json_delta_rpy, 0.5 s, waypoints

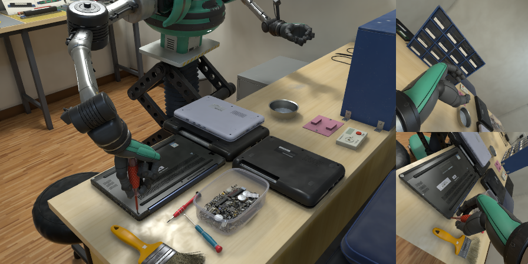R 323 -670 88, 9 -21 -97, 8 98 -20, 10, tips 16 33 124, 24 58 125, 6 56 124, -10 44 56, -22 42 51. L 363 211 207, 37 -93 -2, -93 -36 -3, 42, tips 15 -18 124, 23 -75 126, 6 -75 125, -10 -40 66, -21 -39 60. Base. Camera 765 -1092 584, -47 72 -51, 84 54 -2

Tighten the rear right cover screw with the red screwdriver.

{"right": {"position": {"x": 0.5, "y": 0.3, "z": 8.1}, "rotation": {"roll": 0.0, "pitch": -0.2, "yaw": 3.5}, "grip": 0.01, "thumb": {"thumb_x": 0.9, "thumb_y": 18.0, "thumb_z": -6.6}, "index": {"index_x": -2.4, "index_y": -9.6, "index_z": -3.6}, "middle": {"middle_x": -0.2, "middle_y": -4.9, "middle_z": -2.4}, "ring": {"ring_x": 0.0, "ring_y": 0.0, "ring_z": -0.2}, "little": {"little_x": 0.4, "little_y": 0.1, "little_z": 0.0}}, "left": {"position": {"x": 0.5, "y": 0.2, "z": 0.0}, "thumb": {"thumb_x": 0.0, "thumb_y": -0.1, "thumb_z": 0.0}, "index": {"index_x": 0.0, "index_y": -0.1, "index_z": 0.0}, "middle": {"middle_x": 0.0, "middle_y": -0.1, "middle_z": 0.0}, "ring": {"ring_x": 0.0, "ring_y": -0.1, "ring_z": -0.5}, "little": {"little_x": 0.3, "little_y": 0.0, "little_z": 0.0}}, "base": {"forward": 0.1, "left": 0.0, "turn_left": 0.0}}
